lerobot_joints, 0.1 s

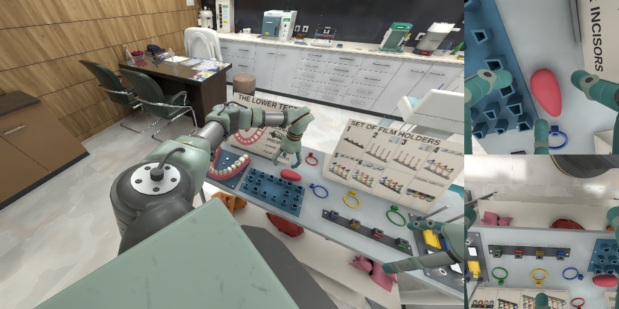R joints 92 33 -81 114 -126 121 130, 436 -120 255, 0 0 -100, 0 100 0, 142, tips 0 -82 147, 71 41 147, -71 41 147. L joints 72 44 -78 77 -135 104 42, 565 322 85, -1 0 -100, 75 66 0, 72, tips 0 44 147, 38 -22 147, -38 -22 146. Torso joints 451. Base. Head 54 46. Camera 74 66 646, 40 57 -72, 81 -58 0
{"right_j1.pos": 92.2, "right_j2.pos": 32.7, "right_j3.pos": -81.4, "right_j4.pos": 114.2, "right_j5.pos": -126.0, "right_j6.pos": 121.4, "right_j7.pos": 130.5, "right_grip.pos": 100, "right_thumb_x.pos": 0.0, "right_thumb_y.pos": -81.8, "right_thumb_z.pos": 146.7, "right_index_x.pos": 70.7, "right_index_y.pos": 40.8, "right_index_z.pos": 146.7, "right_middle_x.pos": -70.7, "right_middle_y.pos": 40.8, "right_middle_z.pos": 146.7, "left_j1.pos": 71.6, "left_j2.pos": 43.5, "left_j3.pos": -78.1, "left_j4.pos": 77.3, "left_j5.pos": -135.5, "left_j6.pos": 104.2, "left_j7.pos": 41.6, "left_grip.pos": 50, "left_thumb_x.pos": 0.0, "left_thumb_y.pos": 43.9, "left_thumb_z.pos": 146.8, "left_index_x.pos": 38.1, "left_index_y.pos": -22.0, "left_index_z.pos": 146.6, "left_middle_x.pos": -37.9, "left_middle_y.pos": -21.9, "left_middle_z.pos": 146.4, "t1.pos": 451.1, "forward.pos": 0.0, "left.pos": 0.0, "turn_left.pos": 0.0, "pan.pos": 54.5, "tilt.pos": 46.0}

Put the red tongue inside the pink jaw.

{"right_j1.pos": 92.2, "right_j2.pos": 32.7, "right_j3.pos": -81.3, "right_j4.pos": 114.3, "right_j5.pos": -126.0, "right_j6.pos": 121.4, "right_j7.pos": 130.5, "right_grip.pos": 100, "right_thumb_x.pos": 0.0, "right_thumb_y.pos": -81.8, "right_thumb_z.pos": 146.7, "right_index_x.pos": 70.7, "right_index_y.pos": 40.8, "right_index_z.pos": 146.8, "right_middle_x.pos": -70.7, "right_middle_y.pos": 40.8, "right_middle_z.pos": 146.8, "left_j1.pos": 72.5, "left_j2.pos": 41.9, "left_j3.pos": -79.1, "left_j4.pos": 76.2, "left_j5.pos": -134.7, "left_j6.pos": 103.4, "left_j7.pos": 36.0, "left_grip.pos": 51, "left_thumb_x.pos": 0.0, "left_thumb_y.pos": 43.4, "left_thumb_z.pos": 146.7, "left_index_x.pos": 37.7, "left_index_y.pos": -21.8, "left_index_z.pos": 146.4, "left_middle_x.pos": -37.5, "left_middle_y.pos": -21.5, "left_middle_z.pos": 146.3, "t1.pos": 451.1, "forward.pos": 0.1, "left.pos": -0.1, "turn_left.pos": 0.0, "pan.pos": 54.4, "tilt.pos": 46.0}
